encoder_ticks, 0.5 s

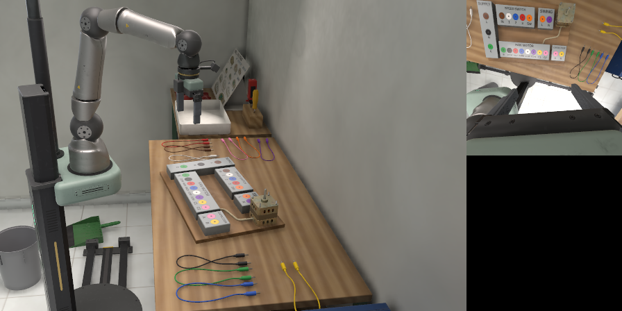R joints 24 5 -35 94 3 82 -58, 279 -352 1269, 0 0 -100, 0 -100 0, 110. Torso joints 581. Base. Camera -335 -1631 1805, 47 77 -43, 86 -50 5
2316,2102,1655,3123,2078,2977,1383,110,581,0,0,2048

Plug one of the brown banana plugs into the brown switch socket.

2317,2103,1655,3122,2079,2978,1383,110,581,5,14,2222
